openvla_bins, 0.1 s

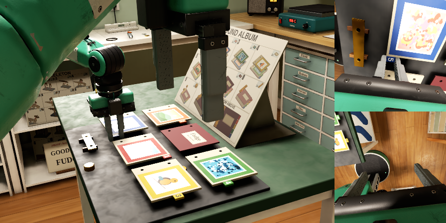R 21 -21 440, 6 93 36, 40 31 -86, 110. L -140 65 1071, 7 93 36, 93 -19 32, 19. Camera 474, -6 -93 -36

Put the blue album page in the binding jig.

128 128 128 128 128 128 255 127 126 128 128 128 128 0
